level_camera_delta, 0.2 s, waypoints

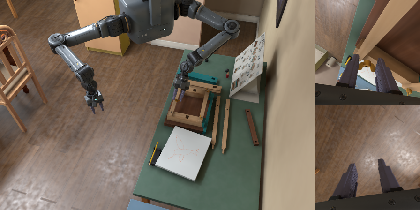R -391 1292 1095, 5 100 -4, -90 3 -44, 42. L 96 1330 1209, -29 78 -56, 95 32 -5, 34. Base. Camera 1464, -2 75 66, 100 2 0

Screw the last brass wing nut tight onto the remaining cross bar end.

R500500500500500500500 L475505459491515480466 B500500500
